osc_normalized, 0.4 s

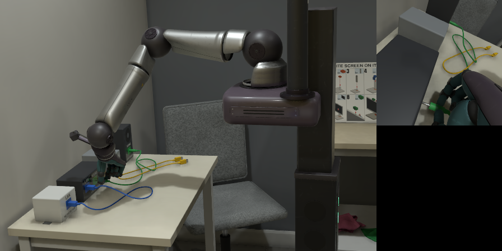R 584 76 31, 24 2 -97, 0 -100 -3, 0, tips 17 35 107, 19 55 108, 7 45 63, -10 43 55, -22 42 50. Base. Camera -227 1430 615, 34 -91 -25, -94 -33 -5

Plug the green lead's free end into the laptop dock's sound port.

[0.045, 0.007, -0.001, 0.000, 0.000, 0.000, 1.00, 0.000, 0.000, 0.000, 0.000, 0.000, 0.000, 0.000, 0.000, 0.000, 0.000, 0.000, 0.000, 0.000, 0.000, 0.000, 0.000, 0.000, 0.000]
